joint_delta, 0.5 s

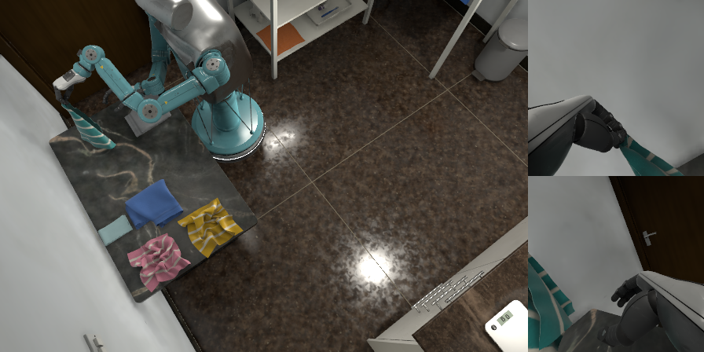R joints 24 0 -56 112 -68 -92 130, 515 -52 880, 91 18 -37, 26 -95 17, 49, tips 15 15 125, 21 79 126, 4 79 125. L joints 94 1 -53 89 8 -103 56, 646 9 1122, 50 7 -87, -86 -12 -50, 0, tips 15 -47 123, 22 -51 126, 4 -43 124. Torso joints 208. Base. Camera 483 1157 2409, -20 -31 -93, -81 59 -3

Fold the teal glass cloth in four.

R500500500500500500500501t500500500i500500500m500500500 Lt506469481i496525487m501509494
